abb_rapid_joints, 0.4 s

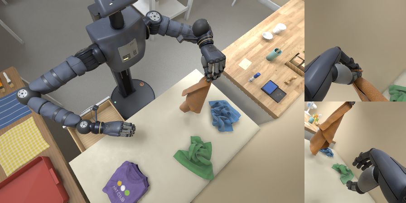R joints -55 86 43 120 -19 22 98, 473 -262 1051, 41 50 -76, 50 58 64, 44, tips 15 17 124, 21 76 125, 4 76 125, -13 77 121, -28 79 109. L joints 78 39 -36 116 49 -74 35, 577 120 1311, 61 -28 -74, -67 32 -67, 0, tips 17 -39 125, 22 -51 126, 5 -49 125, -13 -47 121, -27 -49 109. Torso joints 701. Base. Camera 674 -283 1839, -29 25 -92, 63 78 2
T_ROB_R: MoveAbsJ [-54.6,86.5,42.7,120.0,-19.2,21.8,97.6], vmax, fine, tool0;
T_ROB_R: g_MoveTo 43.5;
T_ROB_R: Set_thumb [15.2,17.3,124.4];
T_ROB_R: Set_index [20.8,75.9,125.4];
T_ROB_R: Set_middle [4.1,75.8,124.9];
T_ROB_R: Set_ring [-12.7,76.7,121.4];
T_ROB_R: Set_little [-27.6,79.1,109.2];
T_ROB_L: MoveAbsJ [78.0,39.3,-35.9,115.9,49.2,-74.0,35.2], vmax, fine, tool0;
T_ROB_L: g_MoveTo 0.0;
T_ROB_L: Set_thumb [17.1,-38.6,124.9];
T_ROB_L: Set_index [22.1,-50.7,125.8];
T_ROB_L: Set_middle [4.6,-48.9,124.8];
T_ROB_L: Set_ring [-12.8,-46.9,121.1];
T_ROB_L: Set_little [-27.1,-49.1,109.1];
Set_torso [701.0];
Set_base [0.0,0.0,0.0];

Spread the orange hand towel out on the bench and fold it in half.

T_ROB_R: Set_thumb [15.3,17.4,124.4];
T_ROB_R: Set_middle [4.2,75.4,125.0];
T_ROB_R: Set_ring [-12.6,76.8,121.4];
T_ROB_R: Set_little [-27.6,78.6,109.1];
T_ROB_L: MoveAbsJ [78.0,39.3,-35.9,115.9,49.2,-74.1,35.2], vmax, fine, tool0;
T_ROB_L: Set_thumb [20.4,-76.5,104.4];
T_ROB_L: Set_index [18.2,-28.2,114.9];
T_ROB_L: Set_middle [4.5,-40.0,119.6];
T_ROB_L: Set_little [-27.0,-49.0,109.1];
